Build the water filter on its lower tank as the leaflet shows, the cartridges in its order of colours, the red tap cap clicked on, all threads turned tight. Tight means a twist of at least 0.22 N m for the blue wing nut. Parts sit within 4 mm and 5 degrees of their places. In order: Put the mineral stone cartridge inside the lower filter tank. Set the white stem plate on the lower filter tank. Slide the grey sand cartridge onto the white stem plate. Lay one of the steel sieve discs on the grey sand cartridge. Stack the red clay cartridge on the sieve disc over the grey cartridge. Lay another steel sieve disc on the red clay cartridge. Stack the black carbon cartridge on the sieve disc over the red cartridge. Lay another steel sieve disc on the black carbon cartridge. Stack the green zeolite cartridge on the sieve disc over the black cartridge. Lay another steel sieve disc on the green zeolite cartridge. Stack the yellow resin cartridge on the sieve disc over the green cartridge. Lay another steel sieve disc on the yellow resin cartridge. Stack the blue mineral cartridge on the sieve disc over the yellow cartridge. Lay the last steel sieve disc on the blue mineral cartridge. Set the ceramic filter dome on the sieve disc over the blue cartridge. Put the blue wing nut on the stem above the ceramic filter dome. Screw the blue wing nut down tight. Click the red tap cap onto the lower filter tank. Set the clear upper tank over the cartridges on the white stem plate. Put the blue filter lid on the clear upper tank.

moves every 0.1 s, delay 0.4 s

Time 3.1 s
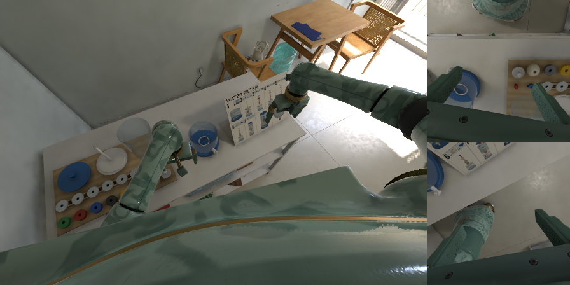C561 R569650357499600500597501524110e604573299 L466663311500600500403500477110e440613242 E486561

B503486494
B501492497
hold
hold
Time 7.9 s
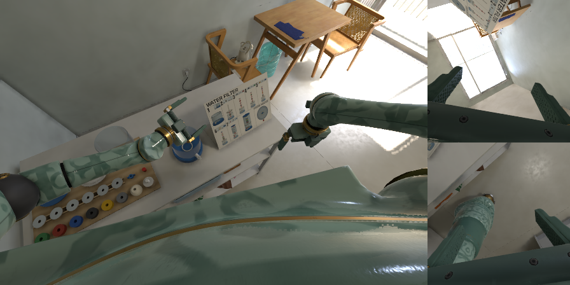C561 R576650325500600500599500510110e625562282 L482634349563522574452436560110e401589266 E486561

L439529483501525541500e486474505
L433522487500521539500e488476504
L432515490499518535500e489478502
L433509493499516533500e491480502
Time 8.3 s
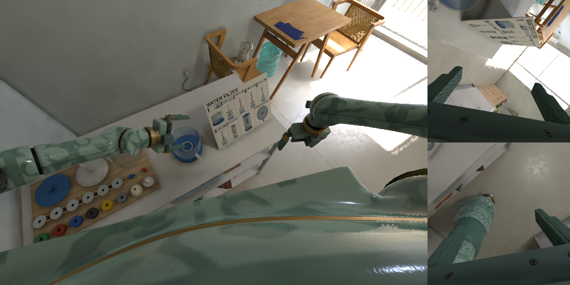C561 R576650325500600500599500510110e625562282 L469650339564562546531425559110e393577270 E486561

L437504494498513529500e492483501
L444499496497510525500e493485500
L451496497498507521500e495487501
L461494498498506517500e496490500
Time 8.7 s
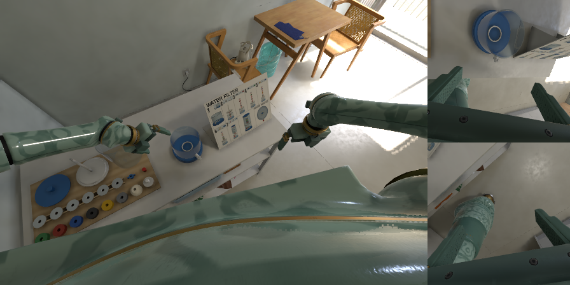C561 R576650325500600500599500510110e625562282 L436659333527591530584462539110e386565271 E486561

L471495498498504513500
L481496498499502509500
L490498499
hold
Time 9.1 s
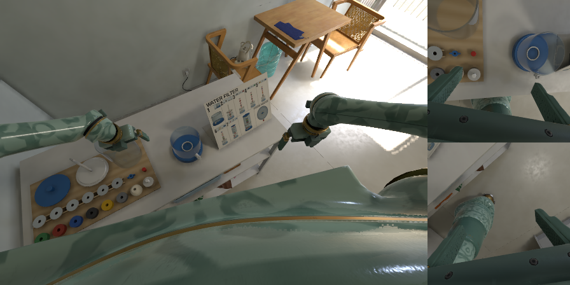C561 R576650325500600500599500510110e625562282 L415657332501597525595492529110e384560271 E486561

L500499500
hold
hold
hold
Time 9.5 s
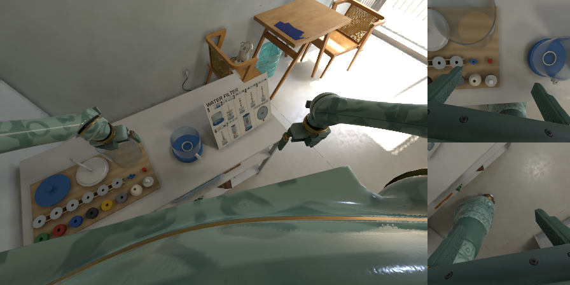C561 R576650325500600500599500510110e625562282 L409657331493597524596500527110e383558271 E486561

hold
R500502500
R500504500e500503499 Le499502500
R500504499e501505499 Le498502499
R501505499e501506499
R501506500e501506499 Le498502499
R500508500e500508500 L500499499e498503499
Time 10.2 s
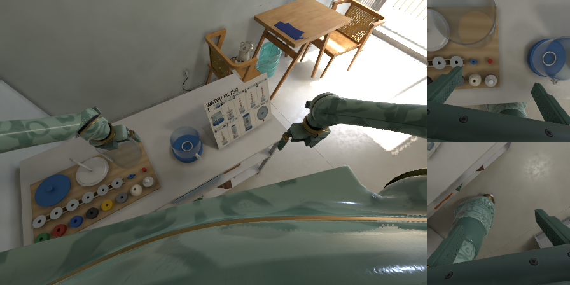C561 R576651325500600500599500510110e625562282 L409656331494597524596500527110e383558271 E486561

R499509500e500509500 Le497503499
R500510500e501511499 Le497504499
R500510500e501511499 L500499500e497505499
R500512499e501512499 Le497505499
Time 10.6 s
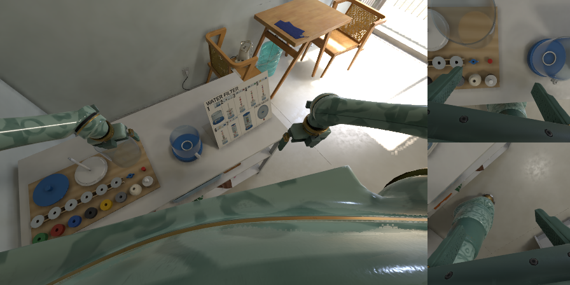C561 R577651325500600500599500510110e625562282 L410653331494597524596500527110e382556270 E486561

R500513499e501513499 Le497505499
R500514499e501515499 Le496506498
R500515500e501516500 Le496507498
R500516500e501516500 Le496507498
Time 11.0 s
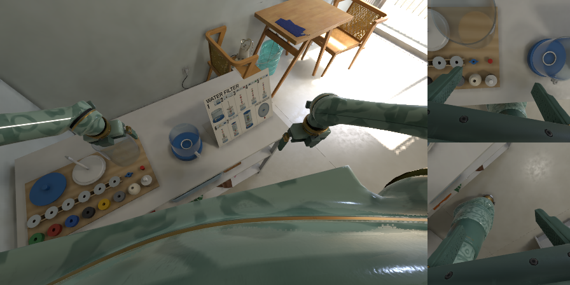C561 R576651325500600500599500510110e625562282 L410648331494597524596500527110e381553270 E486561

R500516500e500517500 L500499500e496507498
R500517500e500518499 Le496508498
R500519499e500519500 L499499500e496508497
R500520499e501519500 Le496509497
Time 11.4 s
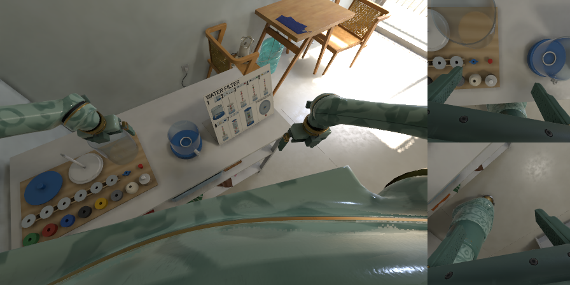C561 R577650325500600500599500510110e625561282 L410641331494597524596499527110e379548269 E486561

R500519500e501520500 Le496509498
R500520500e500521500 L500499499499500501500e497509498
R500521500e500520500 Le497510497
R500521500e500520500 Le497509497
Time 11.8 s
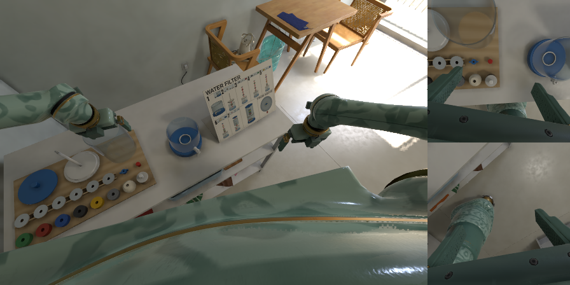C561 R577651324500600500599500510110e625561281 L410633331494597524596499527110e377544267 E486561

R500522500e500521500 Le497509497
R500522500e500521501 Le497509497
R500523499e500521501 Le497510497
R500522499e500521500 L500500500e497510497
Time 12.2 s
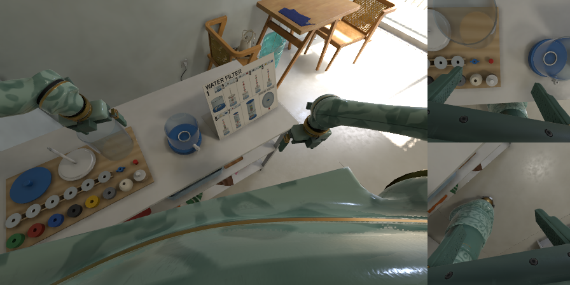C561 R577651324500600500599500510110e625561281 L410624330493597524596500527110e376539265 E486561

R500520499e500520500 Le497510497
R500518500e501518501 Le497510497
R500519500e501519501 Le497510497
R500521500e501521501 L499500500e497511497
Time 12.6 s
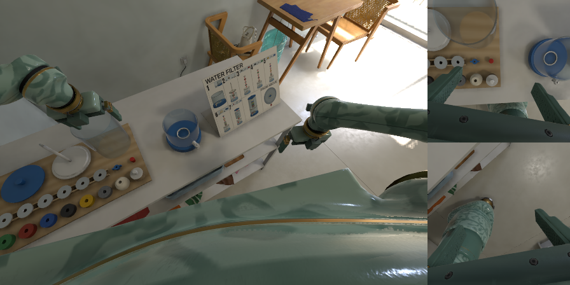C561 R577652323500600500599500510110e625563280 L410614329493597524596500527110e374534262 E486561

R500522500e500521501 Le497512497
R500520500e500519501 Le498511497
R500519500e501518501 Le498510498
R500519500e501519501 Le498511498
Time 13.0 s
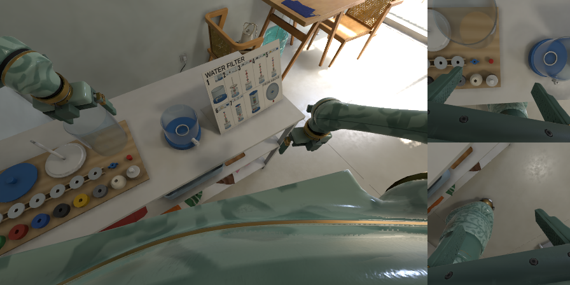C561 R577652322500600500599500510110e626562279 L410607328493597524596500527110e374530260 E486561

R500520499e501519501 Le498512498
R500520499e501519501 Le498511498
R500521500e500520502 Le498512498
R500521500e500519502 Le498512498
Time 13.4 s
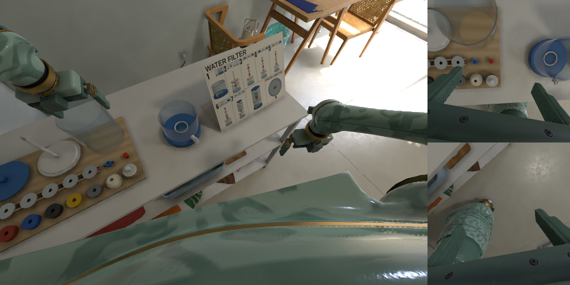C561 R578652320500600500599500510110e626561278 L411598326493597524596500527110e373526258 E486561

R500518500e501517502 Le499511499
R500518499e501517502 Le499512499
R500520500e501518502 Le498512499
R500520500e500519502 Le499512499
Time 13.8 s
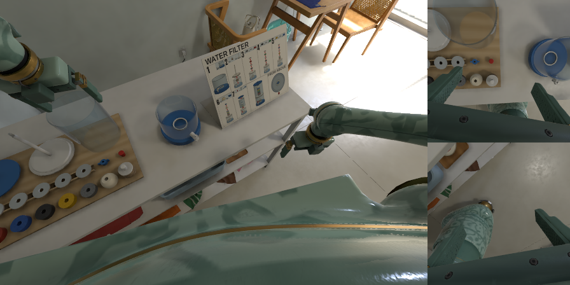C561 R578652318500600500599500510110e627562277 L411588324493597524596500527110e372522254 E486561

R500519500e501518502 Le499512500
R500519499e501517502 Le499513500
R500518500e501516502 Le499512500
R500517500e501515502 Le499511500
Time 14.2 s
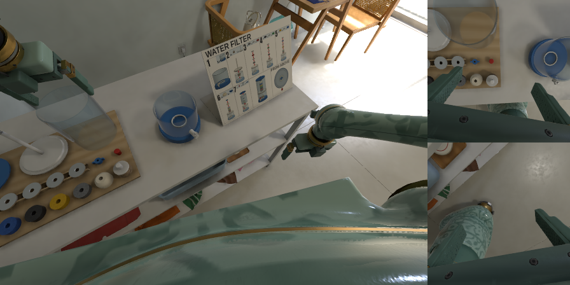C561 R579652316500600500599500510110e628560276 L412580322493597524596500527110e372518252 E486561

R500515500e501514502 L500500500e499511500
R500514499e501513503 Le499511500
R500514499e501513503 Le500511501
R500513500e501512502 Le500509501
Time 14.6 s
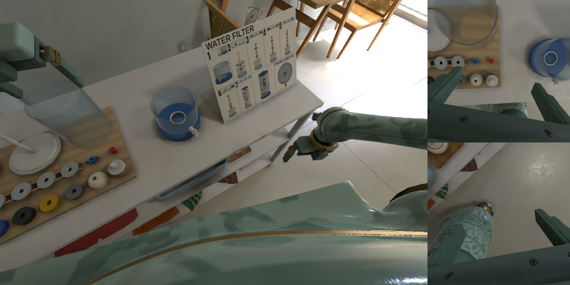C561 R579651313500600500599500510110e629560274 L413570319493597524596500527110e373515249 E486561

R500511500e500510502 Le500508501
R500511499e500509502 Le500507501
R500511499e500509502 L499501499e500507501
R500509500e500508501 Le500506500
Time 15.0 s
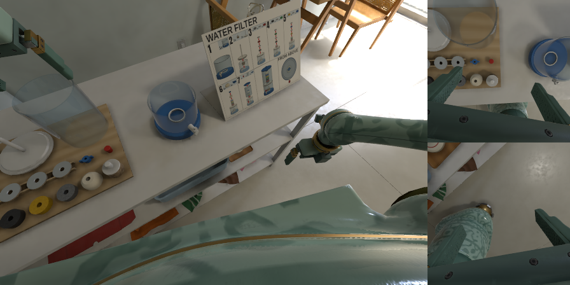C561 R580650310500600500599500510110e630557272 L413564317494597524596500527110e373512247 E486561

R500507500e500507501 L500501500e500505501
R500506500e500505501 Le500504501
R500505500e500504501 Le500503501
R500504500e500504501
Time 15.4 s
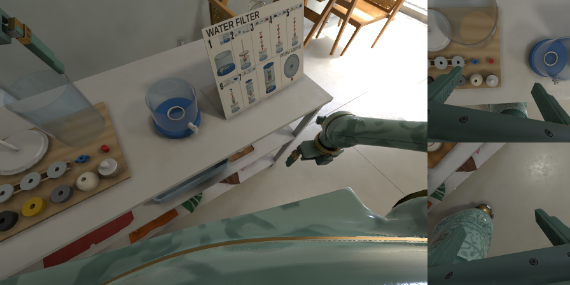C561 R580650308500600500599500510110e630556271 L413559315494597524596500527110e373511245 E486561

Re501502500
R500501500
hold
hold
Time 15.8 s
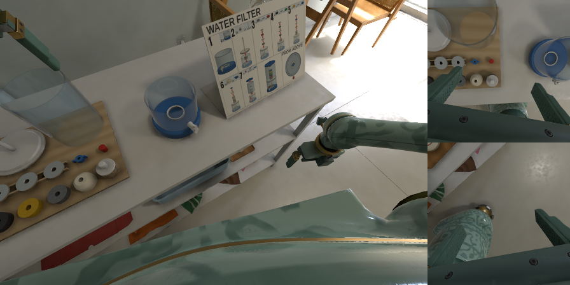C561 R581650308500600500599500510110e631556271 L414557314494597524596500527110e373510244 E486561

hold
E506498
R500500499 E528490
E559477
E593464
E618455
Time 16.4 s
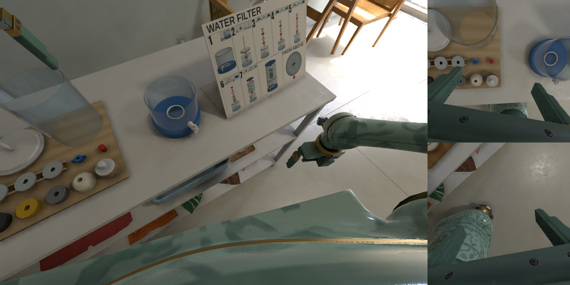C561 R581650307500600500600500510110e631556271 L414556314494597524596500527110e374510244 E486561

E629451
E624453
E604461
E571473
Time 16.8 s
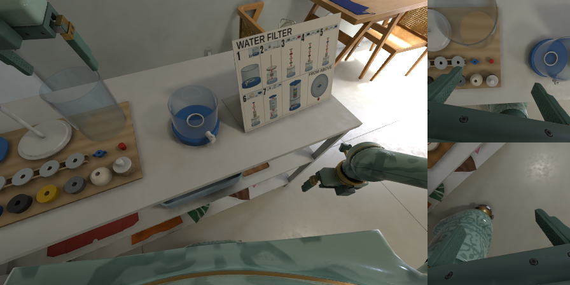C557 R594651288500600500599500490110e636558242 L432557328498597524600500507110e378511269 E498557

hold
hold
hold
hold
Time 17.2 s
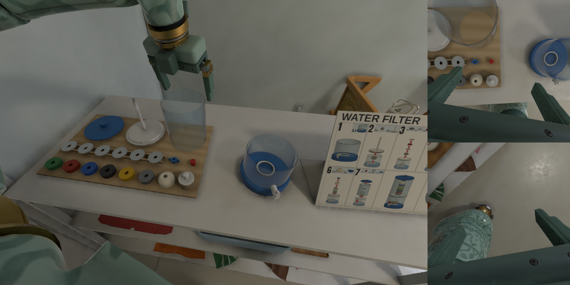C545 R610655231500600500581500441110e622562170 L490561347511597522590500456110e413515323 E528545

hold
hold
L499502499500500500460
L497515495499502501460
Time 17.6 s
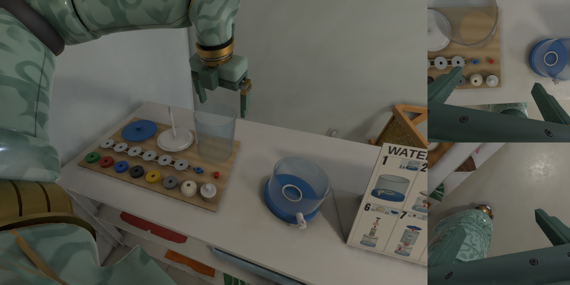C542 R609656216500600500572500431110e613563154 L505562347514597520583500444110e427516333 E536542

L494530491497504503460
L491544487496507504475
L489553484495508505500
L488558482494509505500
L488558481494509505500
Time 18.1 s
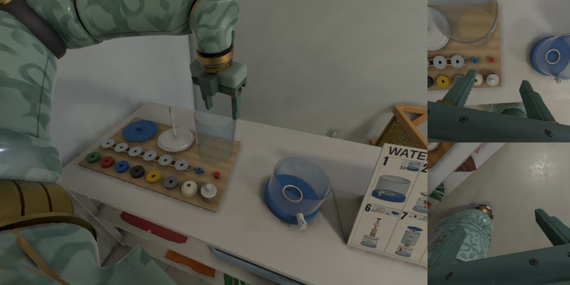C542 R609656216500600500572500431110e613563154 L504569345512598518581500442059e426519334 E536542

L489558481494509505500e503519506
L489556482494508505500
L490546485495507504500
L492535489496505503500
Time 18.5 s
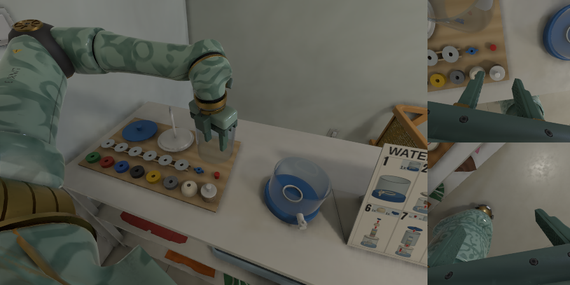C542 R609656216500600500572500431110e613563154 L500590339507599510574501433045e425526336 E536542

L496519493498503502500
L499507497
hold
hold
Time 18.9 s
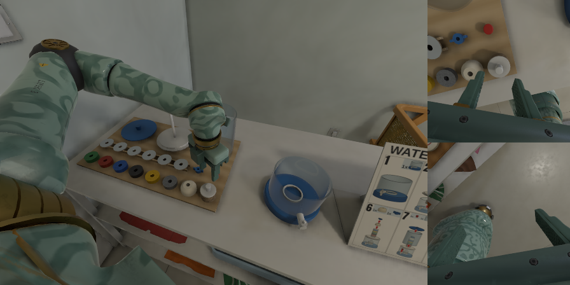C542 R608655215500600500572500431110e613561154 L495611332501600501566500425045e426534338 E536542

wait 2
L499510500500500499500
L499520500
L499523501
L500520500
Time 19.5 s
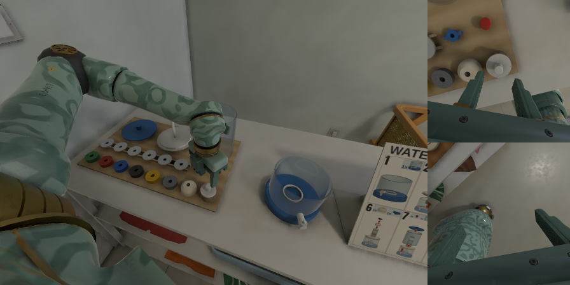C542 R608655216500600500572500431110e613562154 L495615331500600500564500423045e428536339 E536542

L500518499
L499515499
L500509500
hold
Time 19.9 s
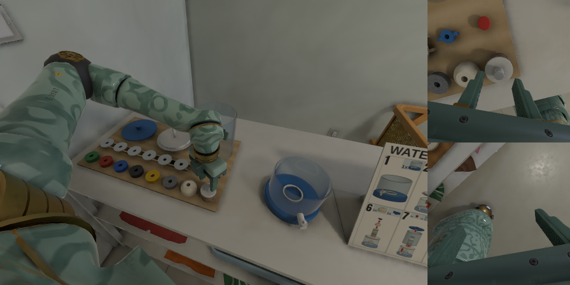C542 R608655215500600500572500431110e613562154 L495622331500600500564500424045e429540339 E536542

hold
hold
hold
L499500500500500500460
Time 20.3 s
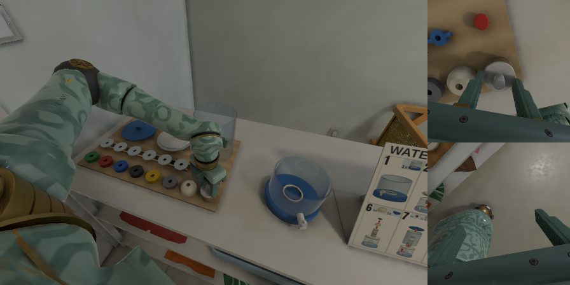C542 R608655215500600500572500431110e613562154 L495628331500600500564500424045e430543340 E536542

L499500500500500500460
L500499500500500500460
hold
L501497499
L502482499
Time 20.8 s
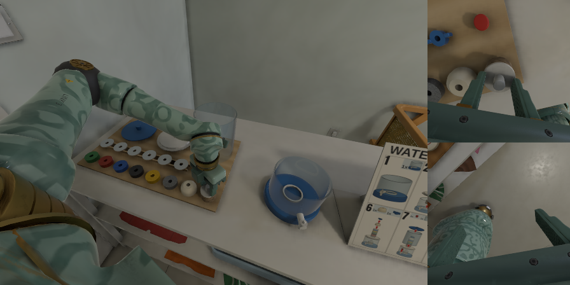C542 R608655216500600500572500431110e613562154 L495628331500600500564500424017e430543340 E536542

L507466500
L523460499500502500500e516478502
L538461499500504500500e535477504
L548463499500504500500
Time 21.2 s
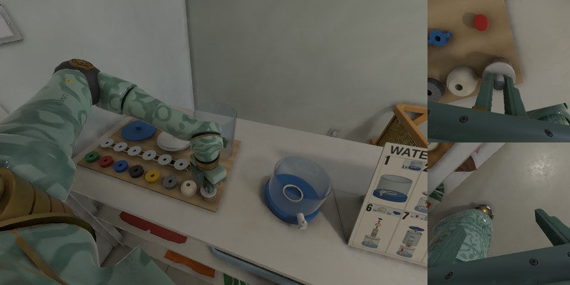C542 R608655215500600500572500431110e613562154 L495625331500600500565500424017e429542339 E536542

L551465498500504500500
L552467498500504500500
L554468499500504499500
L555473498500504499500
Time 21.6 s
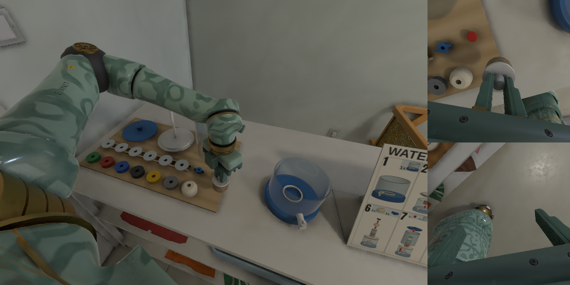C542 R609657216500600500572500431110e613563154 L507612331500600500562500421017e437536341 E536542

L557480498500504500500
L561489498501505499500
L560497498501505499500
L553500498501504499500
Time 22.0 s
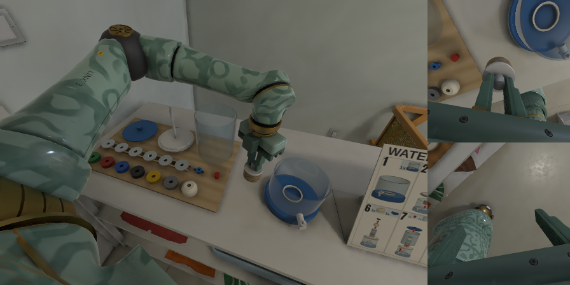C542 R609657216500600500572500431110e613563154 L531598331500600499557500418017e458529340 E536542

L543501499
L523500500501501499500
L507500501
hold
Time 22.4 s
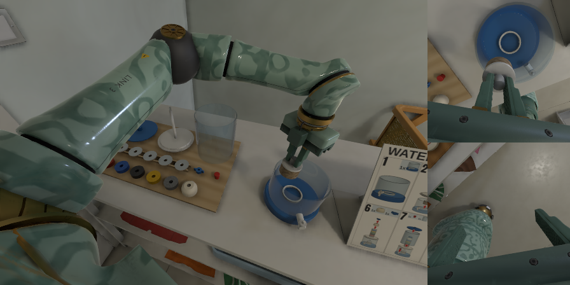C542 R609657216500600500572500431110e613563154 L556594330500600499551500414017e482528333 E536542

hold
L499500500
hold
L499507500
